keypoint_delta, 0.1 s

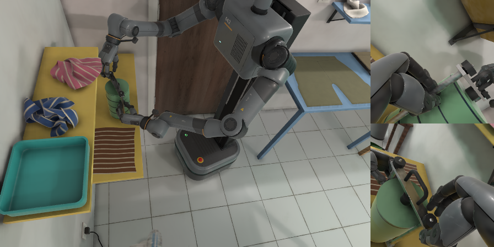R -245 794 802, -3 100 -4, -44 -5 -90, 34, tips 17 21 124, 26 72 125, 6 72 124, -13 40 66. L -181 879 689, -47 -1 88, 88 0 47, 0, tips 17 -41 123, 24 -53 124, 6 -50 124, -13 -54 121. Base. Camera 1026, 11 82 56, 99 -14 0

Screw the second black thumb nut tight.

R500501500496500492504501508t500505500i500495500m500495500r500500499 L501499499500500499500500499t505477489i498519491m500498501r500505497
